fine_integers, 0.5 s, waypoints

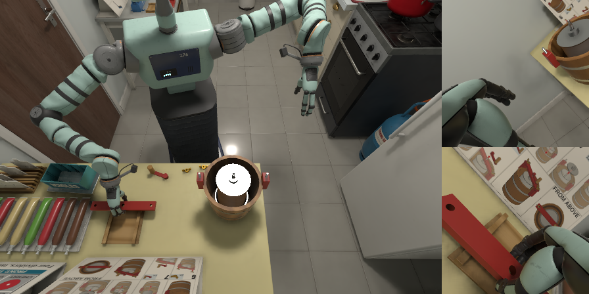R 524 -319 811, 0 0 -100, 96 -26 0, 29, tips 13 18 104, 18 59 105, 3 60 105. L 438 370 1096, 1 0 -100, -98 17 -1, 81, tips 13 10 103, 18 -89 104, 3 -90 105. Base. Camera 856 -7 1608, -52 12 -84, 26 97 -2
52445,-31923,81144,24936,19034,0,2885,1256,1795,10436,1763,5905,10548,304,5975,10519,43802,36955,109580,-20187,24029,-90,8060,1269,1031,10332,1781,-8903,10426,341,-8952,10525,0,0,0

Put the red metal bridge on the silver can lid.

52905,-29191,96343,24928,19036,-18,1381,1382,3605,9952,1710,4582,10189,327,5340,10332,43771,36967,109586,-20187,24032,-95,8060,1268,1030,10332,1784,-8903,10426,341,-8952,10525,15,-25,2
